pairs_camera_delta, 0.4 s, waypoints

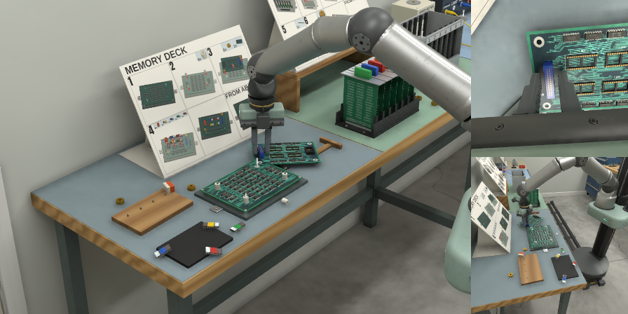R 66 -23 2045, 0 88 47, 100 -4 7, 20. Base. Camera 1004, -2 -88 -48

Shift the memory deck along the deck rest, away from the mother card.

position x=+0 y=+0 z=+0 grip=-20 | base forward=+0 left=+0 turn_left=+0.0
